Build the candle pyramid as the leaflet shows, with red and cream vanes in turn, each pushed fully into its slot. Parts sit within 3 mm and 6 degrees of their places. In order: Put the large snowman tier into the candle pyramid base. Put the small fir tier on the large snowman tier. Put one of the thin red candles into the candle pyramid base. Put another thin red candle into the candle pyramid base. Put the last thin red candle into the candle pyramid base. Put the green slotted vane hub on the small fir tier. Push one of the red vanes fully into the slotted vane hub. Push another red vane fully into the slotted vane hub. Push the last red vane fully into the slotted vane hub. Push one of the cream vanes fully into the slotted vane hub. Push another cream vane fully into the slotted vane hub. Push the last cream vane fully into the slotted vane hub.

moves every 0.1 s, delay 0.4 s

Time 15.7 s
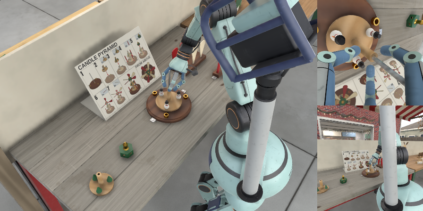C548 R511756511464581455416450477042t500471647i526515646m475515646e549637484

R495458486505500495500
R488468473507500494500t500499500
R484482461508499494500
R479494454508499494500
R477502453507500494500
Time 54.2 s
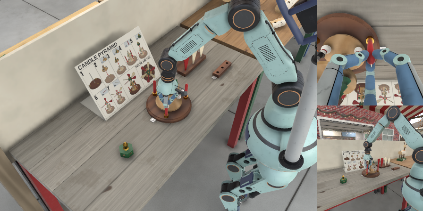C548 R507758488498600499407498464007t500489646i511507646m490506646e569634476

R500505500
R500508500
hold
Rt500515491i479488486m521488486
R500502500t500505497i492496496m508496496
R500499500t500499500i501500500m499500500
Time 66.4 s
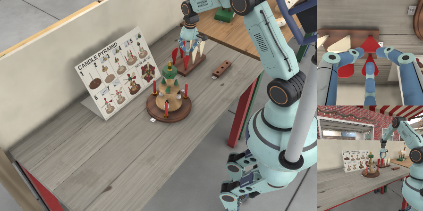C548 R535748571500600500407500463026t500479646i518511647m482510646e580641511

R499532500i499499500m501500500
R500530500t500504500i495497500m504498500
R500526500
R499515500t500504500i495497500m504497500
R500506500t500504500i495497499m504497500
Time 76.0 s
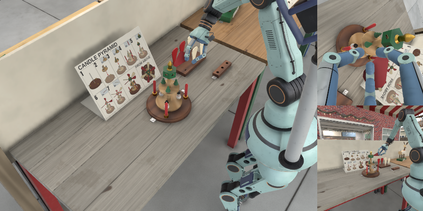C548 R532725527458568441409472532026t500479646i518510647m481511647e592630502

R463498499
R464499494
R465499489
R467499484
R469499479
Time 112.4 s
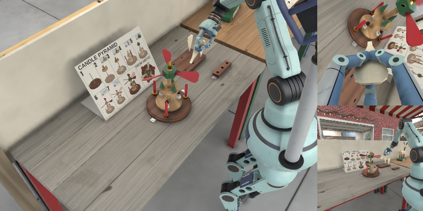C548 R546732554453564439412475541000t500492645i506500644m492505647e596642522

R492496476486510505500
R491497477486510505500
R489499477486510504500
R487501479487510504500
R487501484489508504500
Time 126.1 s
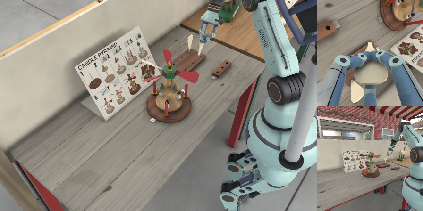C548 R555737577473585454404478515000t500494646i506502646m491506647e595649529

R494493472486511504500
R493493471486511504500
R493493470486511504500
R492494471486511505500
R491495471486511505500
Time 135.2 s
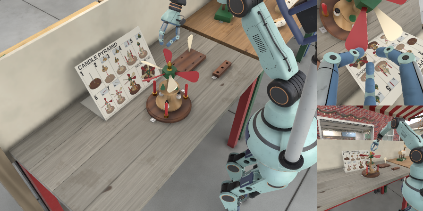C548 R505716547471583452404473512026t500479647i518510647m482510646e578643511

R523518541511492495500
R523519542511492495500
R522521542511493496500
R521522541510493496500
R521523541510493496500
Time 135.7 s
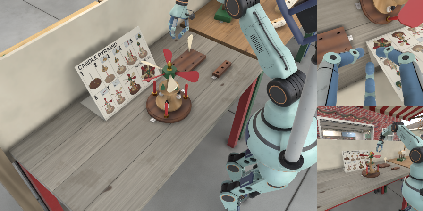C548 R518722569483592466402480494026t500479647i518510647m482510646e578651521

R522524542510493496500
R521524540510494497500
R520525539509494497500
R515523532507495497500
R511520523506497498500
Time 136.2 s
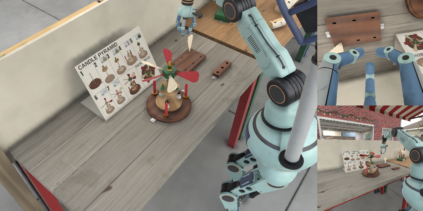C548 R532735594495599483404491475026t500479647i518510647m482510646e579661530

R506512513504498499500
hold
hold
hold
hold
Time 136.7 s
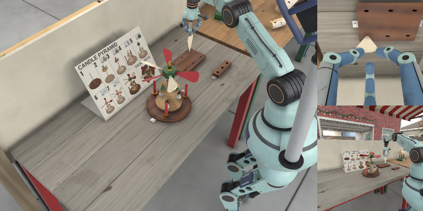C548 R541746612501600496406500465026t500479647i518510647m482510646e581673538

R500512499
R500524499
R500531499
R500531500t500505500i495498500m504498500
R500528500
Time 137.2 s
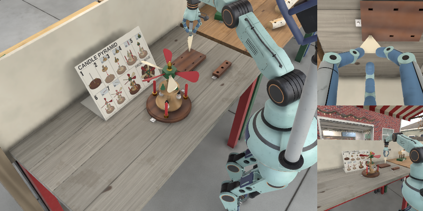C548 R542748614502600498407501464026t500479647i518510647m482510646e581673538

R500523499t500505500i495497500m504498500
R500512500t500505500i495497500m504498500
R500504500t500505500i495497500m504498500
Rt500505500i495497500m504498500
Rt500505500i495497500m504498500
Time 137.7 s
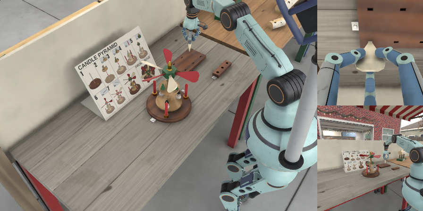C548 R543763614502600498407501464020t500483647i515509647m484509646e580678540

Rt500505500i495497500m504497500
Rt500506500i494497500m500499500
Rt500505497i493497496m506496496
Rt500513492i483491488m517490489
Rt500520486i474486478m527485480
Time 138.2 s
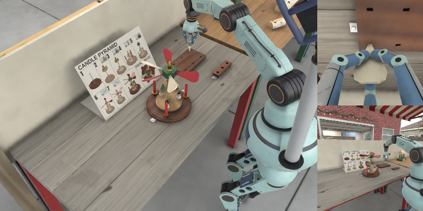C548 R542767613502600498407501464007t500489647i510505647m488507647e580679540

Rt500522485i473485476m528484478
R500497500t500518488i476487480m525486481
R500486500t500514491i481489485m520488486
R499476499
R499475493497503501500
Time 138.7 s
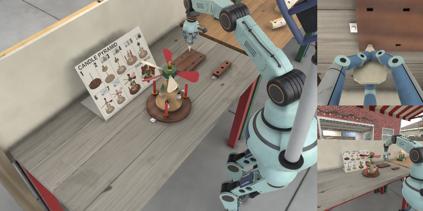C548 R543767613502600498407501464000t500493646i505503646m490506646e580679540

R499479485493505502500
R499482476489508503500
R499483470487510504500
R500485468486511505500t500517490i478488483m523487484
R501486468485511505500t500519488i476487480m525486481
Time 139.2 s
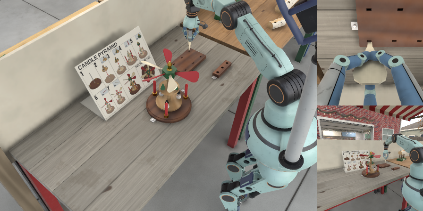C548 R542759612501600497406500466000t500493646i505502646m490505646e580675539

R501487470485511505500t500521486i474486477m527484478
R501487470485512505500
R501488470485512505500
R501488470485511505500
R501488471485511505500
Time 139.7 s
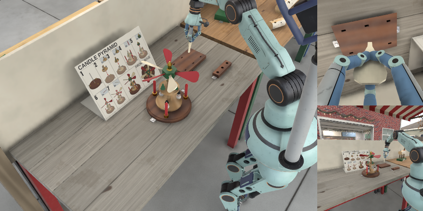C548 R542750596491597475402487485000t500493646i505502646m490505646e583666536

R501489471485511505500
R501490471485511504500
R501490472485511504500
R501490472485511505500
R501490472485511505500
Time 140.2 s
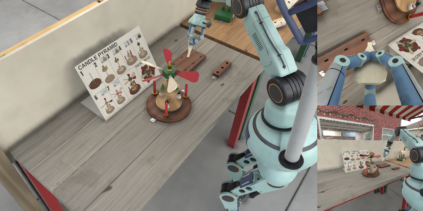C548 R541743580475585455403478511000t500494646i505502646m491505646e588658533

R500491472486511505500
R500491471485511505500
R500490470485511505500t500515490i480489484m521488485
R500491470486511504500t500516490i479488483m522487484
R499491469486511504500t500514492i481490486m520489487
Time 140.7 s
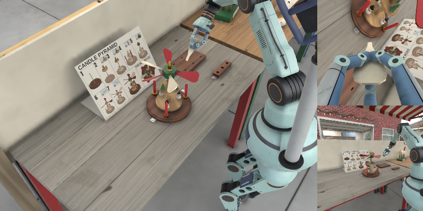C548 R541737565459570442410476535000t500494646i505502646m491505646e592650529

R499492470486511505500t500515490i480489484m521488485
R498492469485511505500t500514492i481490486m520489487
R497493469485511505500t500517490i479488483m523487484
R494494468486511505500t500515492i481490486m520489487
R492495470487510504500
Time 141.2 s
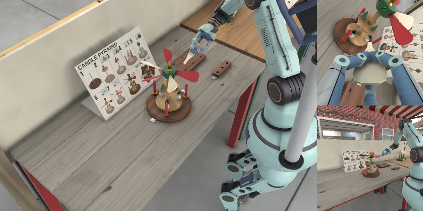C548 R540731547438547437423482562000t500493646i505502646m490505646e595643523

R490498476488508504500
R490500483491506503500m520489486
R494500492
R498500498499501500500
R500500500
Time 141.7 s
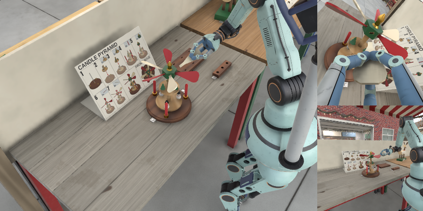C548 R537726530422525443440495580000t500493646i505502646m490505646e596638518

Rt500514491
R500500500500500501500
R499501500502499503500
R498501500504497504500
R498501499503498503500
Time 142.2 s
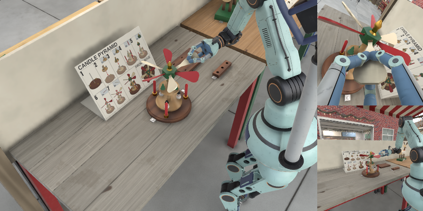C548 R534726526418518446445500583000t500493646i505503646m490506646e595639518

R496501497
R490502492
R486503489
R489502492
Rt500517490i478488483m522487484
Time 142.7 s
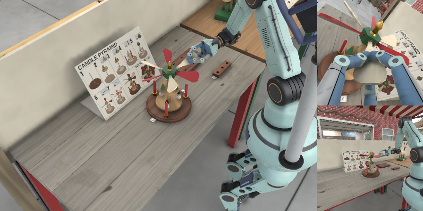C548 R533726526419517444443495582000t500493646i505502646m490506646e594640519

Rt500519488i476487480m525486481
Rt500521486i474486477m527484478
hold
R501500501i474486478m527485479
R503499502
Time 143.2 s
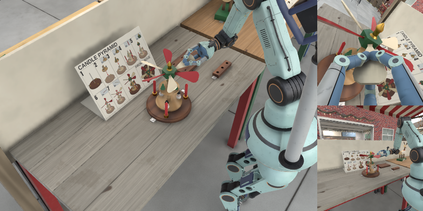C548 R529727522419517444443494582000t500493646i505502646m491505646e591640517

R503499502t500518488i477487481m524486482
Rt500515491i480489485m521488486
Rt500517489i478488482m523487483
Rt500520487i475486479m526485480
R501500502501499500500t500521486i474486477m527484478
R496500504501494500500i474486478
R492500505500490500500
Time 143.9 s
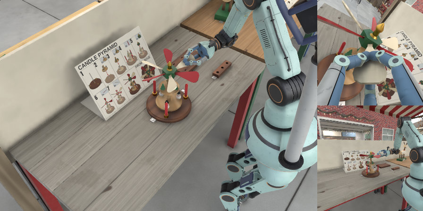C548 R530727523419517444443494582000t500493645i505502646m490505646e592640517

R490500507499488500500t500518489i477487481m524486482
R490500507500487500500t500519487i475486479m526485480
R490500507500487500500t500520487i474486478m527485479
R491500506500488500500
R492501501500492500500
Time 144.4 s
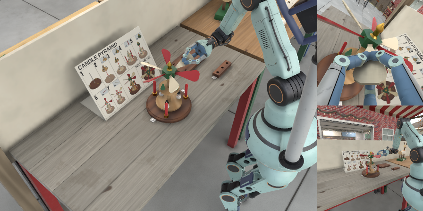C548 R528727524423517438437494577000t500494645i505502646m491505646e590642519

R494501496
hold
Rt500516490i480489484m521488485
R499500499t500505497i493496496m508496496
R501500501t500499500i501500500m499500500
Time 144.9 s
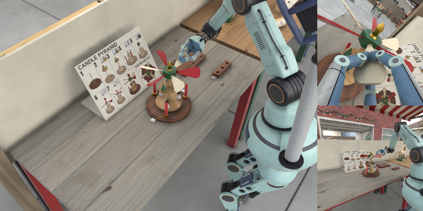C548 R524727527438517423422494562000t500494645i505502646m491505646e585649524

R501500501t500497500i502501500m498501500
Rt500495500i504503500m496502500
Rt500489500i510507500m490506500
Rt500490501i510507501m490506500
Rm496503501
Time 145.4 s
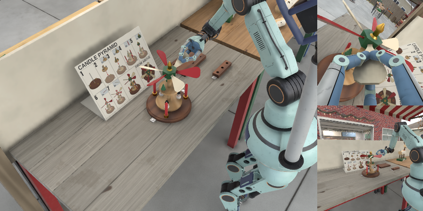C548 R525727527438517423422494562003t500492646i507503646m489506646e585649524

Rt500497500
R505498507m502499500
R513497516t500498500i501501500m501499500
R519496524t500487501i511507500m490505500
R522495528501499500500t500483501i515509500m486508500
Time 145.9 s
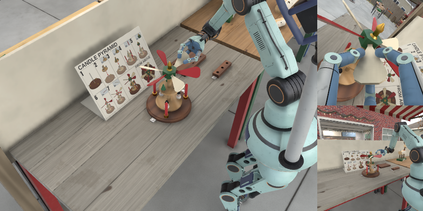C548 R525727527438517423422494562026t500480647i517510647m480512647e585649524

R519489524504497499500t500486500
R513481517509495498500
R508474511513493498500
R506470509514492498500
R506472508513493497500
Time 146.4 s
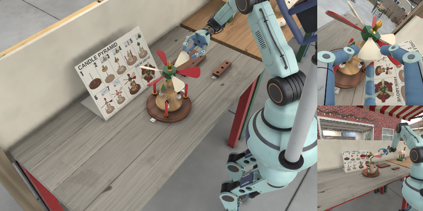C548 R533725538439518423421493561050t500466647i528516647m472516647e589651528

R505477507510494498500
R503485505506496499500
R501494502
hold
R500500500500500500500
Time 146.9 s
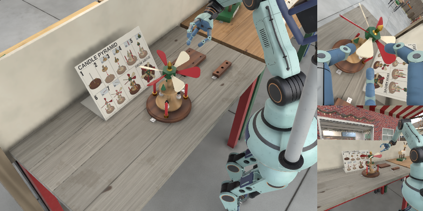C548 R538711544450539422414485548059t500462647i533519647m467519647e593643522

R500500500
hold
hold
hold
hold
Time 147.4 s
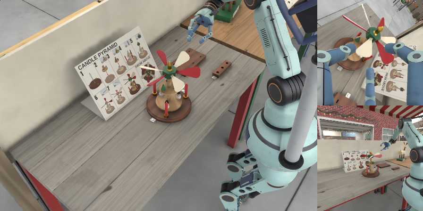C548 R538709545452542423412483545059t500462647i533519647m467519647e594641521

hold
hold
hold
hold
hold
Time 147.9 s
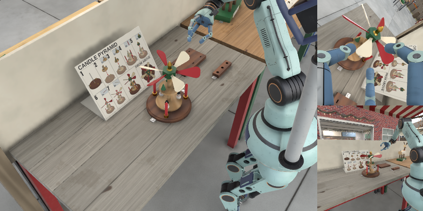C548 R538709545452542423412483545059t500462647i533519647m467519647e594641521

hold
hold
hold
hold
hold
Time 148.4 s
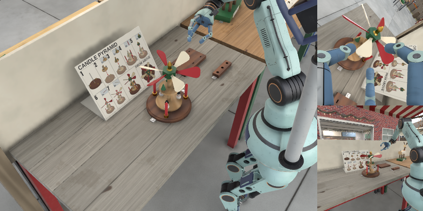C548 R538709545452542423412483545059t500462647i533519647m467519647e594641521

done
